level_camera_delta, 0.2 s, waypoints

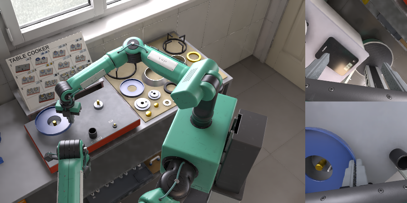R -364 1289 1003, -1 100 -2, 99 1 -12, 3. L -234 1106 575, 0 100 0, 36 0 93, 110. Base. Camera 1428, 2 75 66, 100 -3 0

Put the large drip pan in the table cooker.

R499504500500500500497 L500500500 B500500500
